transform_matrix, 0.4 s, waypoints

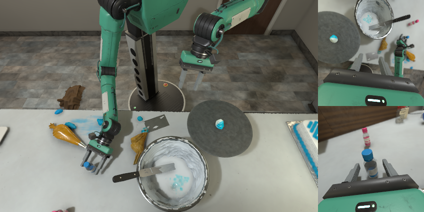R 381 -742 41, 31 -89 -33, -94 -33 1, 70. L 520 -269 352, 10 -41 -91, -66 -71 25, 50. Camera 758 -627 843, -42 36 -83, 68 73 -3
right matrix: 0.115 -0.943 0.313 0.381 -0.310 -0.333 -0.890 -0.742 0.944 0.005 -0.331 0.041; gripper: 0.070
left matrix: 0.749 -0.655 0.100 0.520 -0.570 -0.714 -0.407 -0.269 0.338 0.248 -0.908 0.352; gripper: 0.050

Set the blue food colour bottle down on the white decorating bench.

right matrix: 0.114 -0.942 0.315 0.361 -0.311 -0.335 -0.889 -0.688 0.943 0.004 -0.332 0.101
